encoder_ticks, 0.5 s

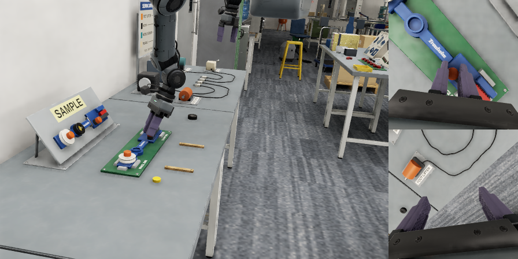R joints -16 107 1 130 -63 1 -24, 339 -409 307, 8 3 -100, -38 -92 -6, 94. L joints 66 59 -123 110 -42 -52 3, 332 386 48, 26 31 -91, 77 -63 0, 22. Torso joints 566. Base. Camera -288 1481 508, 36 -87 -33, -92 -40 6
1868,3267,2061,3527,1331,2062,1770,94,2800,2717,647,3295,1572,1460,2087,22,566,0,0,2048

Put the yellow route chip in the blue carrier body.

1867,3267,2062,3527,1331,2062,1770,94,2802,2720,649,3299,1566,1461,2090,36,567,0,0,2048
